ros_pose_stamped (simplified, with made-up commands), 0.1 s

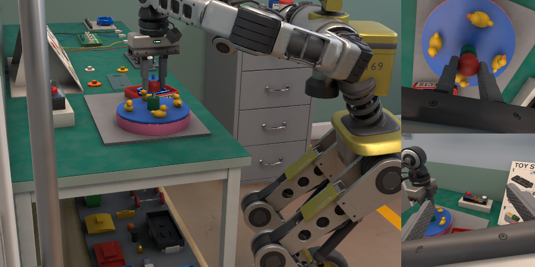R 420 -109 300, 77 64 -7, 63 -74 22, 110. L 487 165 104, 0 0 -100, 94 34 0, 30. Base. Camera 458 1466 514, -6 -92 -38, -100 5 3
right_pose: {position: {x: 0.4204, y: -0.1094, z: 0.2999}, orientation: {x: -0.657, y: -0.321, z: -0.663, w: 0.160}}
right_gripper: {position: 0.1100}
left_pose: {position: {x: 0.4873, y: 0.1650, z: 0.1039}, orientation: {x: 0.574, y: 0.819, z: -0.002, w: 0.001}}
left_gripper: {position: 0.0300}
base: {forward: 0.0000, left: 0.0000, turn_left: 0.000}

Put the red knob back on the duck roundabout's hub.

left_pose: {position: {x: 0.4876, y: 0.1639, z: 0.0989}, orientation: {x: 0.574, y: 0.819, z: -0.002, w: 0.001}}
left_gripper: {position: 0.0203}
